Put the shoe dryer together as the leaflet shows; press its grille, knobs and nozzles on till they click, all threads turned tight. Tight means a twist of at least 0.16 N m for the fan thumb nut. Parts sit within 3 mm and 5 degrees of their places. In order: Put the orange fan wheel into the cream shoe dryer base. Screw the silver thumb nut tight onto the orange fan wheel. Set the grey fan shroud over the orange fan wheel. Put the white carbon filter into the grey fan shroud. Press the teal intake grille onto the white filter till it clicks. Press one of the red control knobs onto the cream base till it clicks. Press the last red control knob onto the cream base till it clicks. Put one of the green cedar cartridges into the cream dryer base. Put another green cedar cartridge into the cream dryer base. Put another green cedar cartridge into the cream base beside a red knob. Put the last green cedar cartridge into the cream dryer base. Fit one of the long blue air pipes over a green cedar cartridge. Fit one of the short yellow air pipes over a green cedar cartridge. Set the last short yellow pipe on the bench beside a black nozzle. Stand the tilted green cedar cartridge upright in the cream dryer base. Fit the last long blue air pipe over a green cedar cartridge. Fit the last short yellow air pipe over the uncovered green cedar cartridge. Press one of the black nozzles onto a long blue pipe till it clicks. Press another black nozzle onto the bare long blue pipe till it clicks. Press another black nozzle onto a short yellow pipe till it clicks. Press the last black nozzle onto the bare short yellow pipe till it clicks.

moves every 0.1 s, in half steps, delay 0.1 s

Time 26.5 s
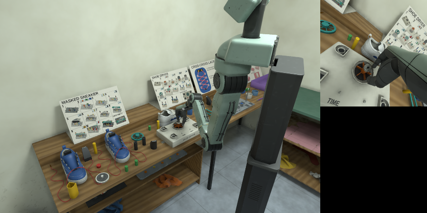C528 R531711592501600500446501584021t520529649i520585650m508553589r487548579e564681487

R420500461
R460500429
R514498431t514512500
R561500481
R578500535t500501500
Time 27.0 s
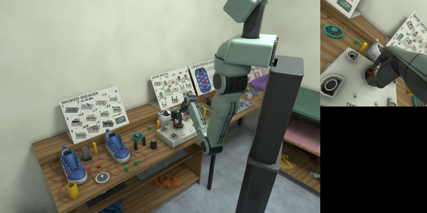C528 R525711582502600501446500584021t520528649i520585651m508552589r487548579e563682481

R540502567i500496499
R481502563i501493499
R435500517i500498499
R421500462
R460500429t508503500i500501500
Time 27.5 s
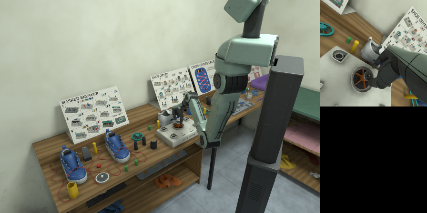C528 R525712593502600500446501584027t507522648i520583650m508553589r487548579e562680491

R512498429t516512500
R563500479t505505499
R578500535t500501500
R540502567
R483502564i499493499
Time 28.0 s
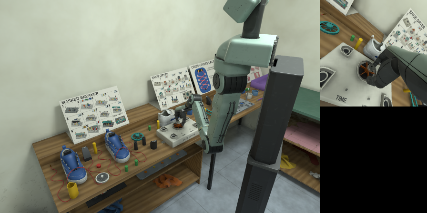C528 R532711588502600500446500584022t521529648i520587650m508553589r487548579e564682483

R435498517i499498500
R420500461i500499500
R460500429
R510498428t517511501
R560500479
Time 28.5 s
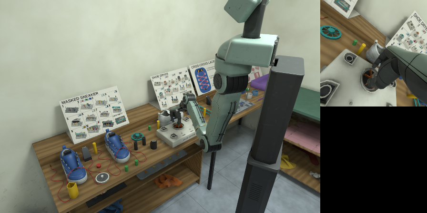C528 R522711584502600501446501584023t518526649i520584650m508553589r487548579e562681485

R578500535t501501500
R540502567t498500500
R484502563i500493499
R437498515i500499500
R420500461
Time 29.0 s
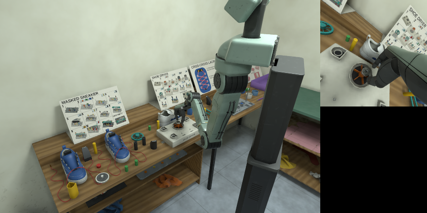C528 R528711594501600500446501584021t519528649i520584650m508553589r487548579e563680490

R460500429t507503500
R512498429t517511500
R561500481t505505500
R578500535t501501500
R540500567t499500500
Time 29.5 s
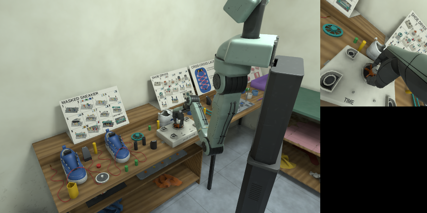C528 R529711584501600501446500584024t521529649i521592651m508553589r487548579e564682481

R483502564t498499500i499493499
R435500517
R420500461i500499500
R460500429t507503500
R514498431t515512500
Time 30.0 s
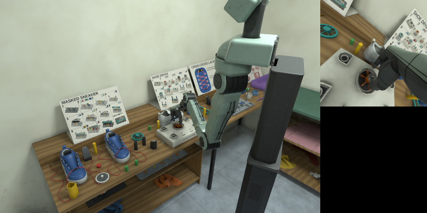C528 R521711588502600500446501584030t513520649i520584650m508553589r487548579e561681488

R561500481t505505500
R578500535t501501500
R540502567t499500500
R483502564
R435498517t499500500
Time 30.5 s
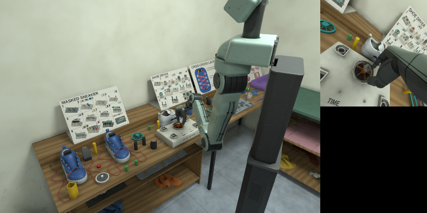C528 R531712592501600500446501584021t520528649i520584650m508553589r487548579e564681486

R420498461
R460500429
R512498427t517510501
R558500478t506506500
R576500536t501501500
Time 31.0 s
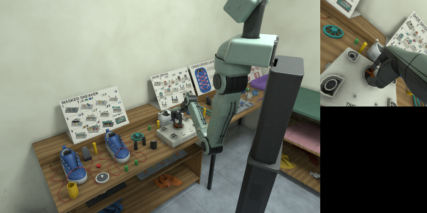C528 R525711582502600501446500584021t519528649i520584650m508553589r487548579e563682481

R542502568
R485502564i499493499
R438498517i499499500
R420500461
R459500428
